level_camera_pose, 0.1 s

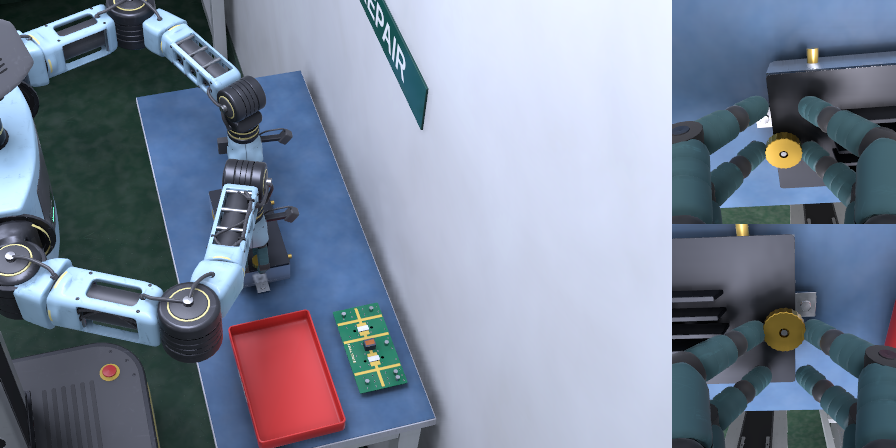R -111 1483 1150, 0 100 0, 25 0 -97, 23, tips 18 -19 131, 19 20 131, -19 16 130, -19 -17 130. L -128 1483 1346, 0 100 0, 19 0 -98, 19, tips 19 17 131, 19 -18 131, -19 -20 131, -19 20 131. Base. Camera 2349, 2 77 64, 100 -3 0
R472871537500600500525500403023t500500500i500500500m500500500r500500500 L468871586500600500519500402019t500500500i500500500m500500500r500500500 B500500500

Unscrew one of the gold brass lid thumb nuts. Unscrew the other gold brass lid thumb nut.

R474871535500600500570500429006t500511495i500480492m500484493r500516493 L467871589500600500565500424012t500496499i500506498m500507498r500492498
